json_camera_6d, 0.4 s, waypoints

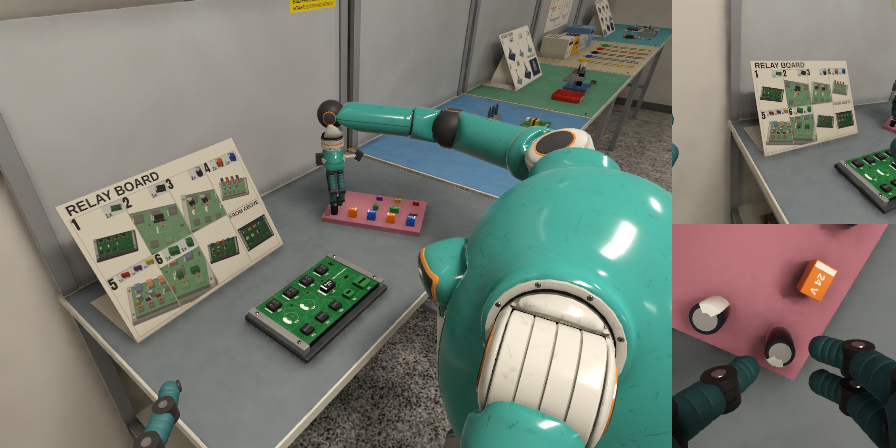R -5 -78 1196, 3 85 52, 24 50 -83, 30, tips 0 -24 146, 12 23 147, -12 23 146. L -216 173 355, -37 -45 81, 92 -26 28, 126, tips 0 75 145, 12 -74 147, -12 -74 147. Base. Camera 664, -1 -84 -55
{"right": {"position": [-0.005, -0.078, 1.196], "rotation": [0.971, -0.147, 0.187, 0.236, 0.498, -0.835], "gripper": 0.030, "thumb": [0.000, -0.024, 0.146], "index": [0.012, 0.023, 0.147], "middle": [-0.012, 0.023, 0.146]}, "left": {"position": [-0.216, 0.173, 0.355], "rotation": [-0.085, -0.857, -0.508, 0.924, -0.259, 0.281], "gripper": 0.126, "thumb": [0.000, 0.075, 0.145], "index": [0.012, -0.074, 0.147], "middle": [-0.012, -0.074, 0.147]}, "base": [0.000, 0.000, 0.000]}

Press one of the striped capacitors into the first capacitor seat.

{"right": {"position": [-0.005, -0.075, 1.198], "rotation": [0.972, -0.146, 0.186, 0.235, 0.503, -0.832], "gripper": 0.030, "thumb": [0.000, -0.024, 0.146], "index": [0.012, 0.023, 0.146], "middle": [-0.012, 0.022, 0.147]}, "left": {"position": [-0.216, 0.173, 0.355], "rotation": [-0.085, -0.857, -0.508, 0.924, -0.259, 0.281], "gripper": 0.126, "thumb": [0.000, 0.075, 0.145], "index": [0.012, -0.074, 0.147], "middle": [-0.012, -0.074, 0.147]}, "base": [0.000, 0.000, 0.000]}
